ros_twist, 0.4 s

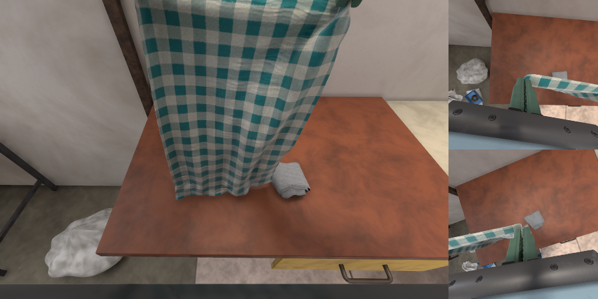R 448 -140 1287, 41 -4 -91, -13 -99 -1, 3. L 478 103 1293, 40 -5 -91, -18 -98 -3, 1. Base. Head 0 50. Camera 175 0 1342, 64 0 -77, 0 -100 0

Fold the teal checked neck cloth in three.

right_twist: {linear: {x: 0.014, y: -0.006, z: 0.169}, angular: {x: -0.02, y: -0.07, z: 0.28}}
right_gripper: {position: 0.006}
left_twist: {linear: {x: -0.050, y: 0.011, z: 0.168}, angular: {x: -0.07, y: -0.05, z: 0.39}}
left_gripper: {position: 0.001}
cmd_vel: {linear: {x: 0.000, y: 0.000}, angular: {z: 0.000}}
head: {pan: 0.00, tilt: 0.00}
